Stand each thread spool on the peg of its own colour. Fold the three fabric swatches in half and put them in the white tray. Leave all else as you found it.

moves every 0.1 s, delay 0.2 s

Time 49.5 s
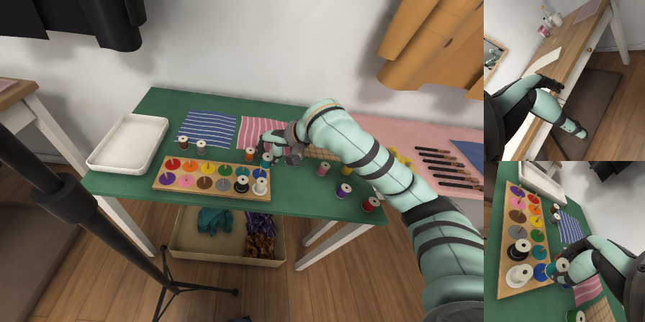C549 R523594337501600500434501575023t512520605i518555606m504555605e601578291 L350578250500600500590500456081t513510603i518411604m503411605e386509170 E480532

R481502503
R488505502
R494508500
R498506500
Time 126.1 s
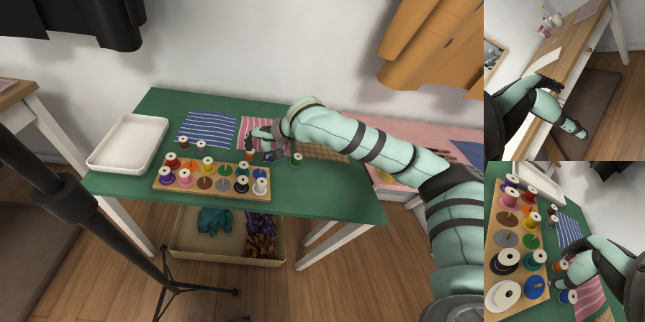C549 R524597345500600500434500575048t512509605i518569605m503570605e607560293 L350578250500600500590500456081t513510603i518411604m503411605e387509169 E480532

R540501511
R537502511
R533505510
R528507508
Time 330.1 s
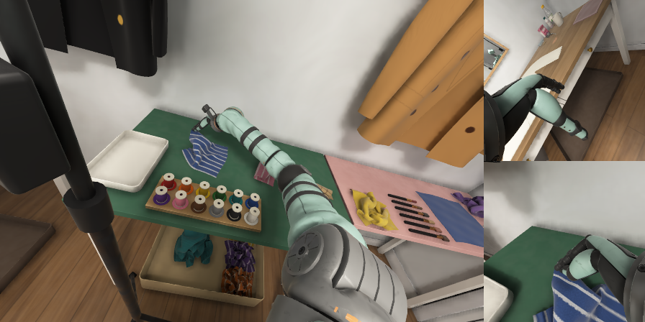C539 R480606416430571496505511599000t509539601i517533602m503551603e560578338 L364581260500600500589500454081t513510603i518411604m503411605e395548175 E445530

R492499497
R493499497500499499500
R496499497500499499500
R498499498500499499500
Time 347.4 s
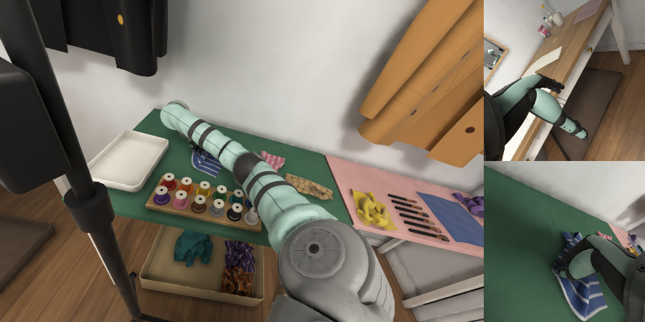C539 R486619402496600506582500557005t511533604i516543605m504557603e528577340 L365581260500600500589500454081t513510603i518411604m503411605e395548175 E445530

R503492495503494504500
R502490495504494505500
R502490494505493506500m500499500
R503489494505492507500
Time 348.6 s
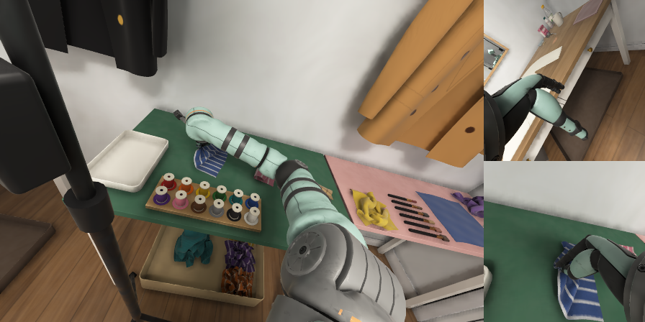C539 R488608395464591521558504581000t505541600i516541605m504557603e560576339 L364581260500600500589500454081t513510603i518411604m503411605e395548175 E445530

R507493493505492506500t508509497
R506494493504493506500
R505495494504494505500
R505496494503495504500
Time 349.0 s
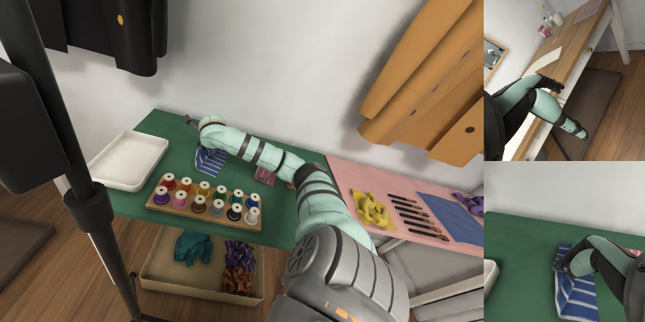C539 R491605392453585523548502588000t509546599i517533602m504556603e571573337 L364581260500600500589500454081t513510603i518411604m503411605e395548175 E445530

R504496495503495504500
R504496496503496504500e509496497
R504497496502497503500
R503497496502498502500
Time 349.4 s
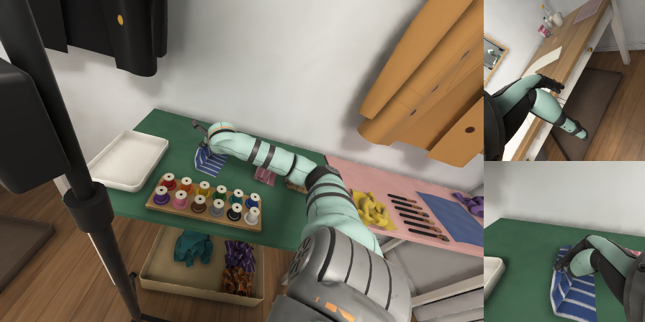C539 R492604391446581524541501591000t509546599i517533602m504556604e577571335 L364581260500600500589500454081t513510603i518411604m503411605e395548175 E445530

R502497497501498501500
Rt504492506i501505503m500498502
Rt504491506i501508504
Rt504492504m500498501
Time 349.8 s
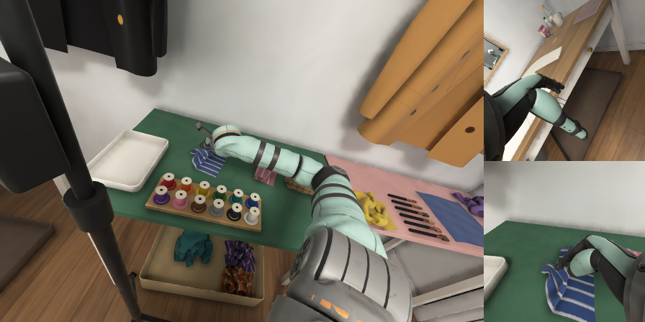C539 R493603390444579523538500592000t509545600i517534602m504556604e579570334 L364581260500600500589500454081t513510603i518411604m503411605e395548175 E445530

Rt504487502i501513502m500495500
R502498500t504484501i501515502m500501500
R503498501500499500500t504479502i501521501m500508500
R504497503500498499500t502477500i500521500m500513500
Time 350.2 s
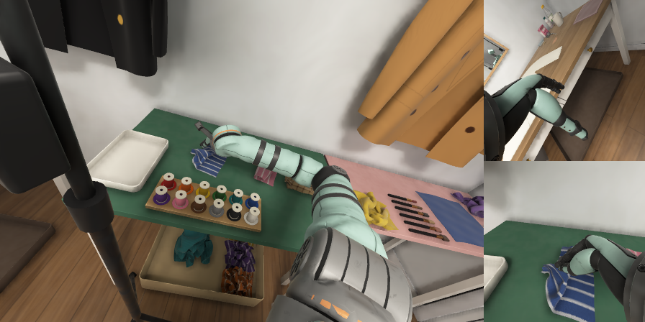C539 R493603390444579523539500592000t509539603i518541605m504552605e579570334 L364581260500600500589500454081t513510603i518411604m503411605e395548175 E445530

R506497505499498499500t501482500i499517499m500513500
R508498507499497499500i499511500
R509498508499496498500
R511497510498496498500t500498500
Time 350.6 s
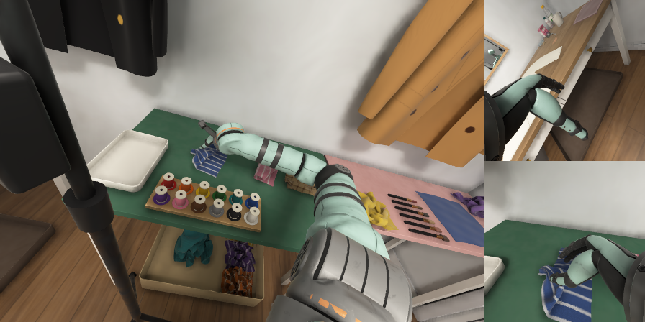C539 R495603393444580520535501594041t513513604i518566605m504566605e581568333 L364581260500600500589500454081t513510603i518411604m503411605e395548175 E445530

R513497512498495498500
R514497514498494498500
R515497515498494497500
R516497515498495497500
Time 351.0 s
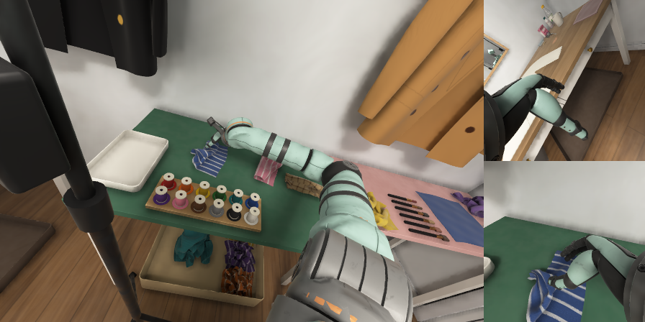C539 R500603397445582514529503596045t513511604i518568606m504568605e583564333 L364581260500600500589500454081t513510603i518411604m503411605e395548175 E445530

R516497515498495497500
R515497514498494497500
R515496514498494498500
R514496513499495498500
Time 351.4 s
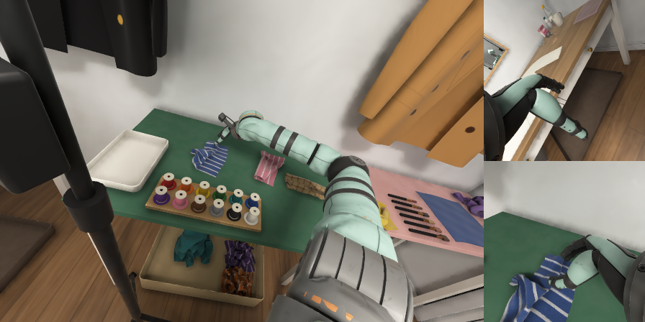C539 R507603405448585505519505598045t513511604i518568606m504568605e585559333 L364581260500600500589500454081t513510603i518411604m503411605e395548175 E445530

R513497512499495497500
R511497510499496498500
R509497508499497498500
R507498506499497499500
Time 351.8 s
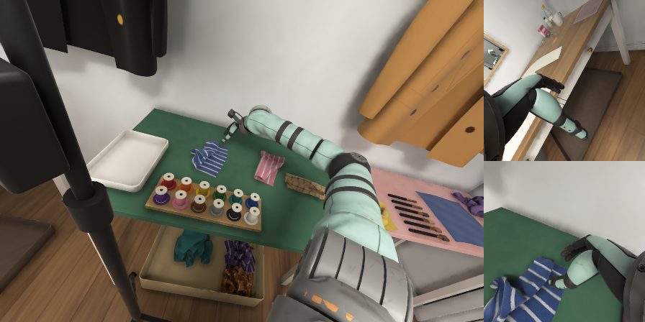C539 R513602411451587499512507599045t513511604i518568606m504568605e584558334 L364581260500600500589500454081t513510603i518411604m503411605e395548175 E445530

R506498504499498499500
R504497502500499499500
R503497501500499499500
hold
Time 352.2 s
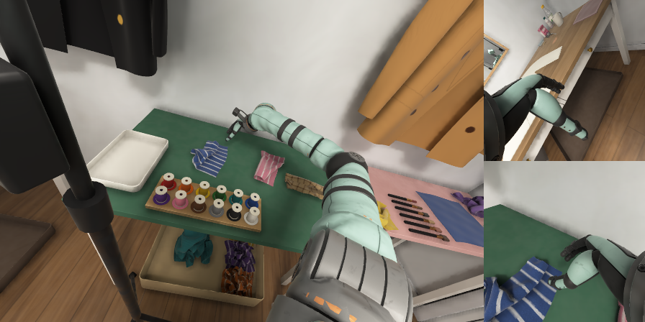C539 R515602413452588497509509599045t513511604i518568606m504568605e583558334 L364581260500600500589500454081t513510603i518411604m503411605e395548175 E445530

hold
hold
R503498499
R510499499501499497500e501505499
R523500500503499492500e505514495
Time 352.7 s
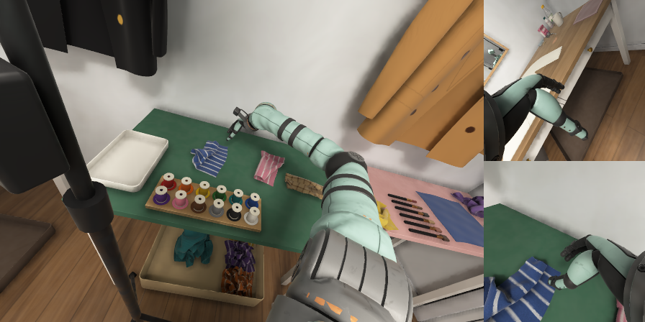C539 R516602414453588496508509599045t513511604i518568606m504568605e583558334 L364581260500600500589500454081t513510603i518411604m503411605e395548175 E445530

R541501501504499488500e510521491
R561501502504501484500e515525485
R580502500503504481500e518527481
R592500495501506480500e519525478
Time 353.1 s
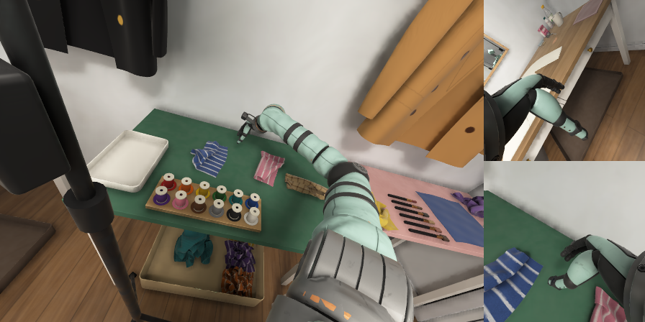C539 R534604415469595500508503600045t513511604i518568606m504568605e588566329 L364581260500600500589500454081t513510603i518411604m503411605e395548175 E445530

R593499490499508481500e518520478
R581499486498509484500e514514482
R556498487498507488500e509509487
R527498492e504503495
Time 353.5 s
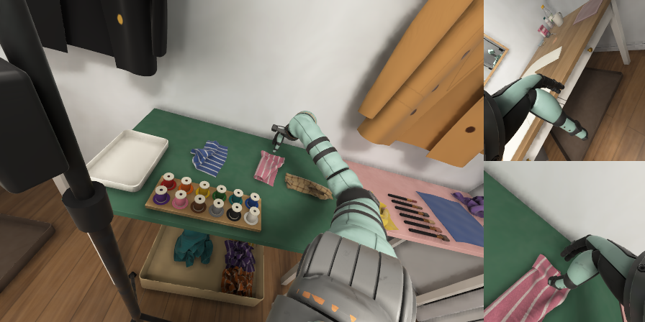C539 R569604412492600502518500598045t513511604i518568606m504568605e595573321 L364581260500600500589500454081t513510603i518411604m503411605e395548175 E445530

R508499497499501498500
R501498499
hold
hold
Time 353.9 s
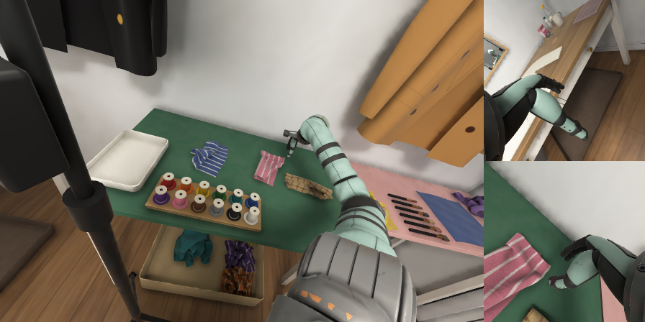C539 R580604410500600500522500598045t513511604i518568606m504568605e598576317 L364581260500600500589500454081t513510603i518411604m503411605e395548175 E445530

R499499499
R498500500
R498503501
R497506501
R497508501
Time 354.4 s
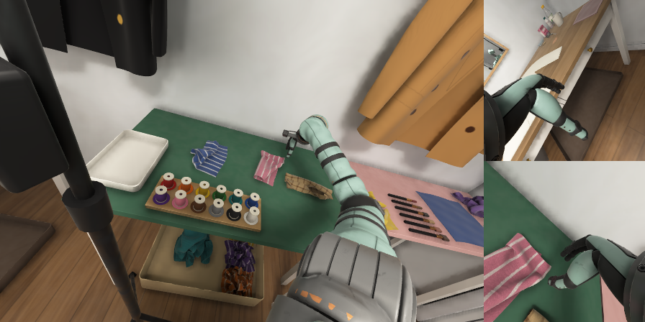C539 R580605410500600500522500598045t513511604i518568606m504568605e597576318 L364581260500600500589500454081t513510603i518411604m503411605e395548175 E445530

R497510502
R497511501
R498511500
R499510500
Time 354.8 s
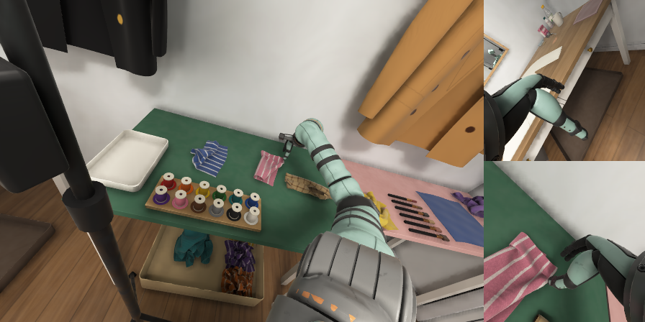C539 R578610411500600500522500598045t513511604i518568606m504568605e596577318 L364581260500600500589500454081t513510603i518411604m503411605e395548175 E445530

R499509500
R500508499
R500506498
R500503499
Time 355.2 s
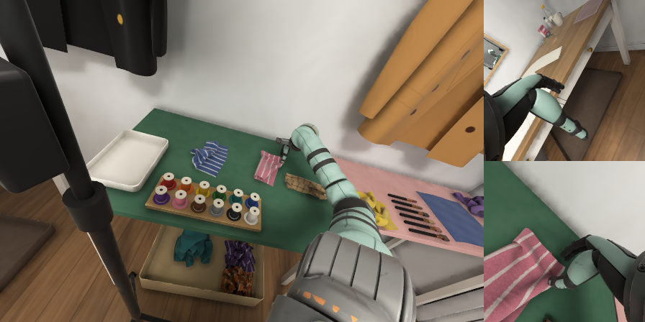C539 R578615412500600500522500598045t513511604i518568606m504568605e595580318 L364581260500600500589500454081t513510603i518411604m503411605e395548175 E445530

R501501499
R501500499
hold
hold
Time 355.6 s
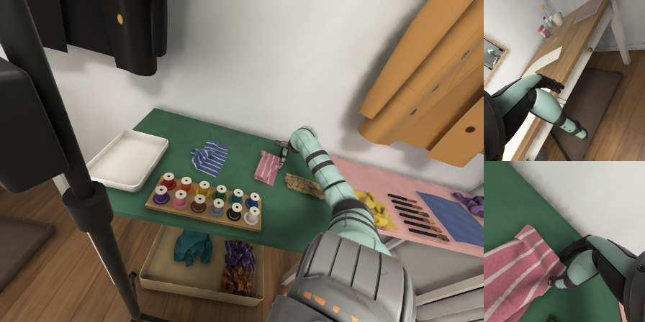C539 R578617412500600500522500598045t513511604i518568606m504568605e595581318 L364581260500600500589500454081t513510603i518411604m503411605e395548175 E445530

hold
R500498498
R500499497
R500500497
R500501498
hold
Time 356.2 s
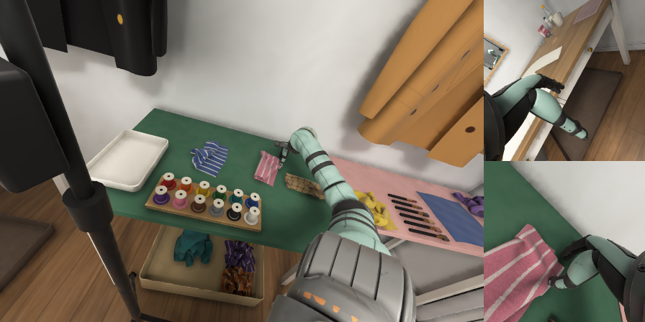C539 R578618411500600500522500598045t513511604i518568606m504568605e595581317 L364581260500600500589500454081t513510603i518411604m503411605e395548175 E445530

R500500499
R500500499
hold
hold
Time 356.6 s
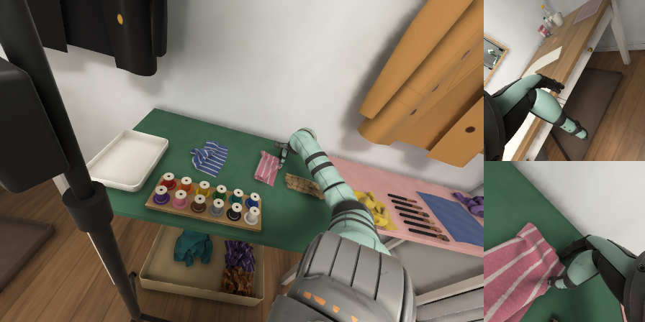C539 R578618411500600500522500598045t513511604i518568606m504568605e595581317 L364581260500600500589500454081t513510603i518411604m503411605e395548175 E445530

Rt500501500m500499500
Rt500506500i500495500m500495500
hold
Ri500495500m500495500
Rt500504500i500494500m500495500
Rt500504500i500494500m500495500
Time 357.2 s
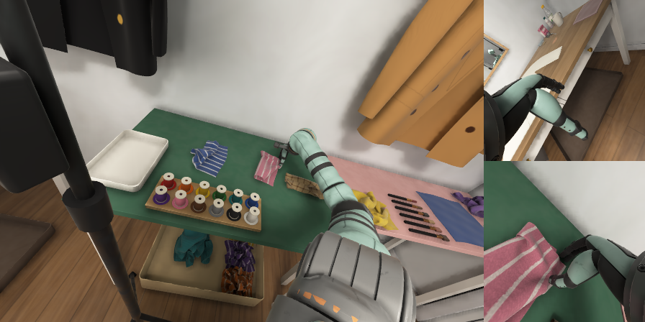C539 R578619411500600500522500598038t513514605i518565606m504564605e595582317 L364581260500600500589500454081t513510603i518411604m503411605e395548175 E445530

Rt500504500i500494500m500495500
Rt500504500i500494500m500495500
R500499498t500504500i500494500m500495500
R500500498t500504500i500493500m499495500
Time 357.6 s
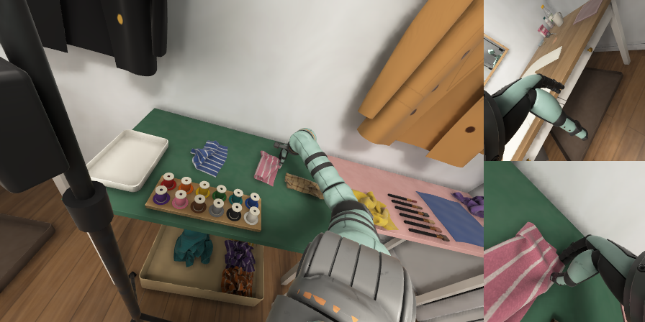C539 R578619411500600500522500598026t513519605i517558606m504558605e595582317 L364581260500600500589500454081t513510603i518411604m503411605e395548175 E445530

R501500499t500505500i500493500m499495500
R501501499t500505500i500493500m500495500
Rt500506500i500493500m500495500
Rt500507500i500493500m500495500
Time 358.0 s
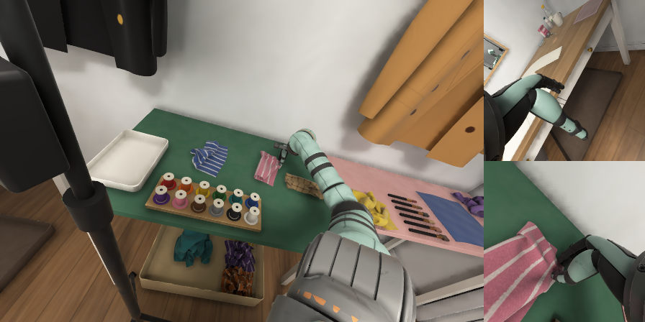C539 R578619411500600500522500598017t513522605i517550606m503552605e595582317 L364581260500600500589500454081t513510603i518411604m503411605e395548175 E445530

Ri500492499m500495500
Rt499503499i500492498m500494500
Ri500494498m500494500
Rm500494500
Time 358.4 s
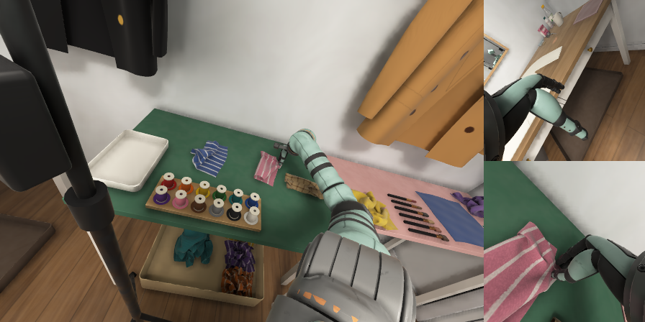C539 R577620411500600500521500598010t513523606i518544606m503547606e594583318 L364582259500600500589500455081t513510603i518411604m503411605e395549174 E445530

Rm500494499
Rt500513497i499497499m500498498
Rt501521494i499492496m501497497
Rt502526491i498488494m501496496
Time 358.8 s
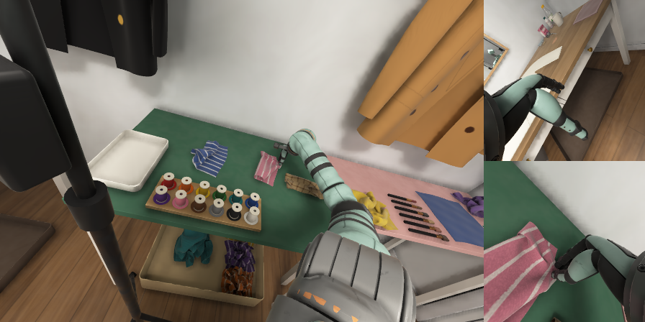C539 R578619412500600500522500598004t513523605i518539604m503539605e595582318 L364581260500600500589500454081t513510603i518411604m503411605e395548175 E445530

R501501500
Rm500496498
Rt502521492
R500502500
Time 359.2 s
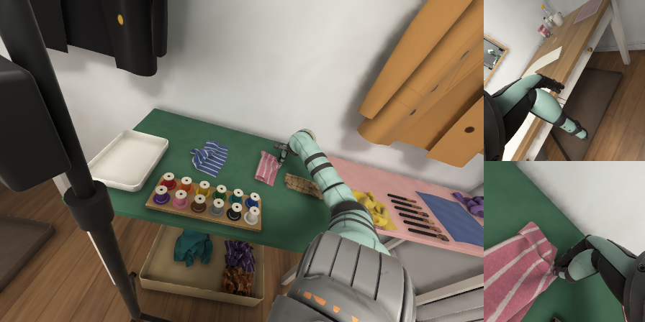C539 R578619412500600500522500598000t513528604i518538604m504538603e595582318 L364581260500600500589500454081t513510603i518411604m503411605e395548175 E445530

Rt502522492
R501501500i497488494m500496499
hold
hold
Rt503523491m501496498
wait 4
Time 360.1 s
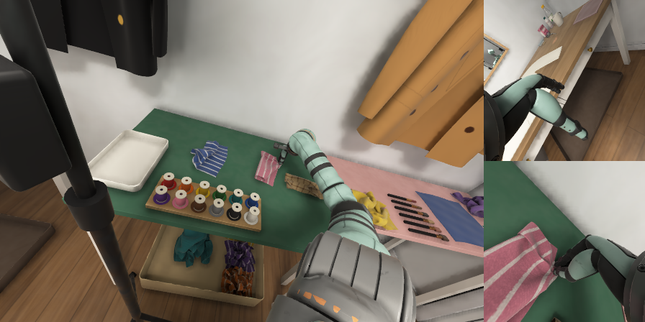C539 R577620411500600500521500598000t513529605i518537604m503537604e594583318 L364582259500600500589500455081t513510603i518411604m503411605e395549174 E445530

R501502500
hold
hold
R501501500
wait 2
R501499500
hold
R500500500
R500499499
R500497499
R500495500
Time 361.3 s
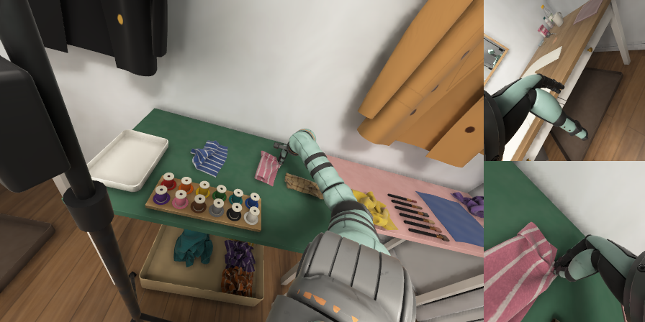C539 R578619411500600500522500598000t513529604i518538604m503537604e595582318 L364581260500600500589500454081t513510603i518411604m503411605e395548175 E445530

R499494500
R498492499
R498491499
R498490500
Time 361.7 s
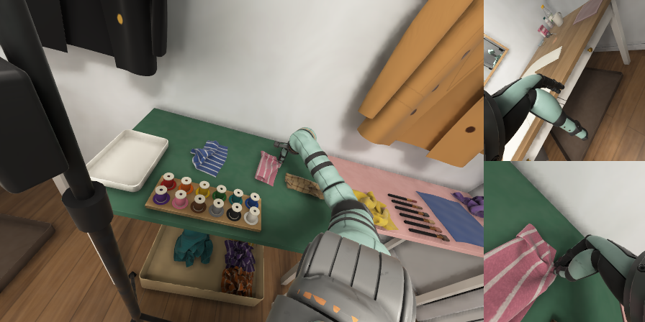C539 R577617412500600500522500598000t513530604i518538604m503537604e595581318 L364581260500600500589500454081t513510603i518411604m503411605e395548175 E445530

R497489501
R496489501500499500500
R495490501
R493489501
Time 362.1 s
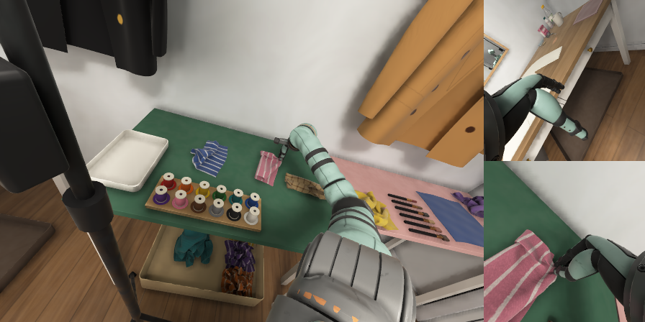C539 R576614412500600500522500598000t513530604i518538604m503537604e595580319 L364581260500600500589500454081t513510603i518411604m503411605e395548175 E445530

R493489501
R493490501500499500500
R492491502
R491492502
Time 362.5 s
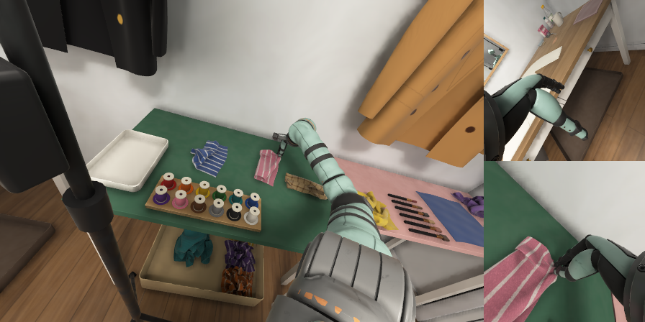C539 R573610413500600500520500598000t513530604i518538604m503537604e593578321 L364581260500600500589500454081t513510603i518411604m503411605e395548175 E445530

R490492501
R490493501
R491494501500499500500
R491495501
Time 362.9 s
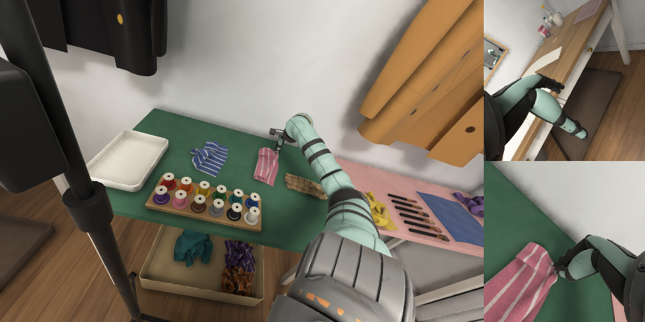C539 R569608414500600500520500598000t513530604i518538604m503537604e592577323 L364581260500600500589500454081t513510603i518411604m503411605e395548175 E445530

R491495500
R492496500
R493496500
R495496500
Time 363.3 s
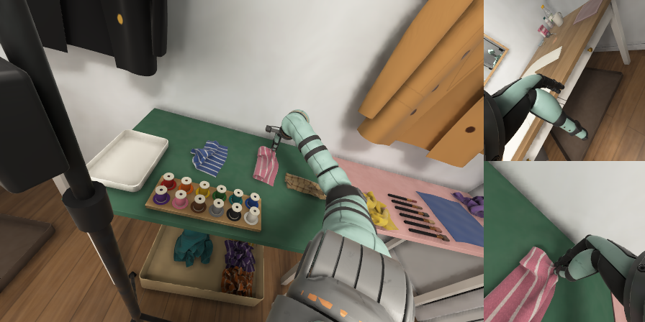C539 R565606415500600499519501598000t513530604i518538604m503537604e590576325 L364581260500600500589500454081t513510603i518411604m503411605e395548175 E445530

R496497500501499500500
R496497499
R496497499
hold
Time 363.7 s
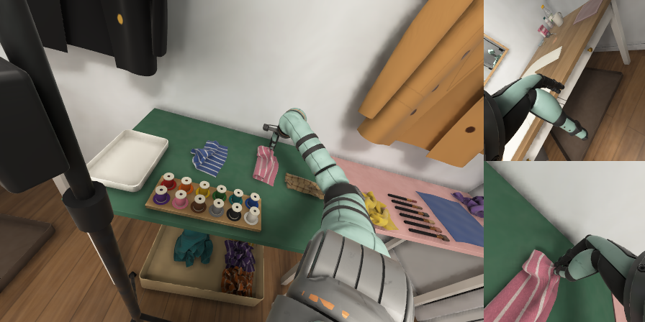C539 R562606416500600500519500598000t513530604i518538604m503537604e589575326 L364581260500600500589500454081t513510603i518411604m503411605e395548175 E445530

R499498499
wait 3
R501499499
R503500499
R504501498
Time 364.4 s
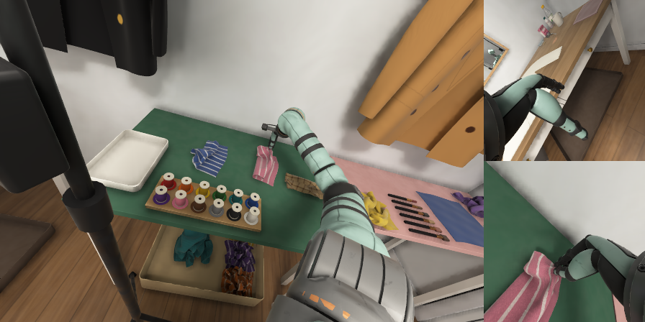C539 R562606416500600500518500598000t513530604i518538604m503537604e588575326 L364581260500600500589500454081t513510603i518411604m503411605e395548175 E445530

R505502498
R506503499
R507504499
R507505499
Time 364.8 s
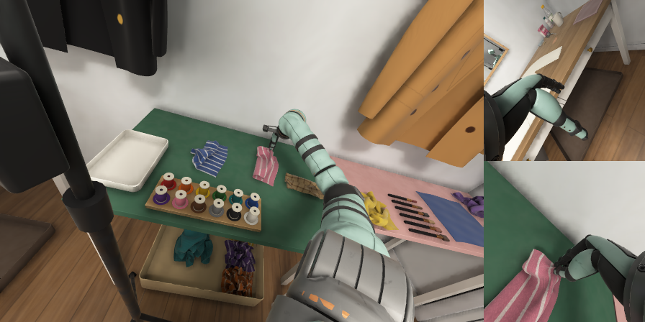C539 R563607416500600500518500598000t513530604i518538604m503537604e589576325 L364581260500600500589500454081t513510603i518411604m503411605e395548175 E445530

R508506499
R508506499
R507507499
R506507499
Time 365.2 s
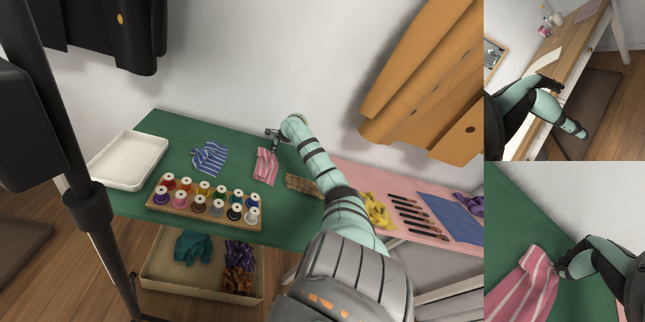C539 R567611416500600500518500598000t513530604i518538604m503537604e590577324 L364581260500600500589500454081t513510603i518411604m503411605e395548175 E445530

R505505499
R505504499
R504503498
R503502498
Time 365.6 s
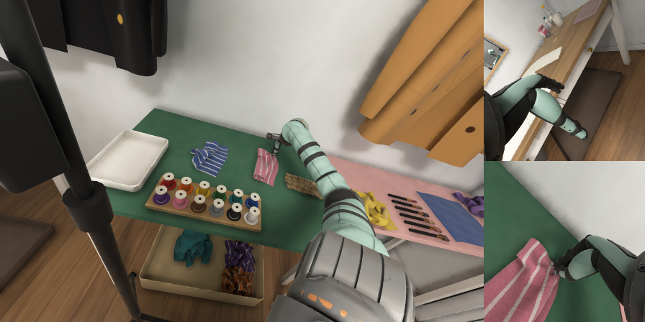C539 R569614416500600500518500598000t513530604i518538604m503537604e590579323 L364581260500600500589500454081t513510603i518411604m503411605e395548175 E445530

R502501499
R501500499
hold
hold
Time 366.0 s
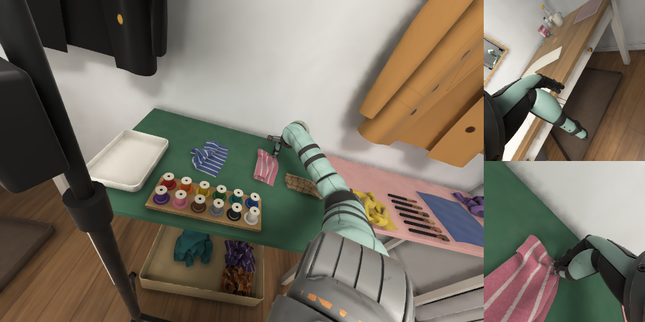C539 R570616416500600500519500598000t513530604i518538604m503537604e590579323 L364581260500600500589500454081t513510603i518411604m503411605e395548175 E445530

Rt502521492i497488494
Rt501513495i499497498m500504500
Rt500495499i501515502m500516502
Rt500482500i501528502m500529502
Rt501480500i500527501m500527501
Ri499516499m500516500
